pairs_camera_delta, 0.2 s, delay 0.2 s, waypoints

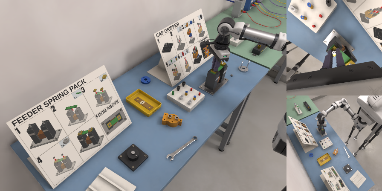R 361 -140 1183, -1 72 69, -21 -68 70, 12. Base. Camera 1736, 0 -72 -69

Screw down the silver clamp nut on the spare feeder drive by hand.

position x=+1 y=+1 z=+0 rotation rx=-0.6 ry=+38.7 rz=+37.1 grip=-12 | base forward=+0 left=+0 turn_left=+0.0
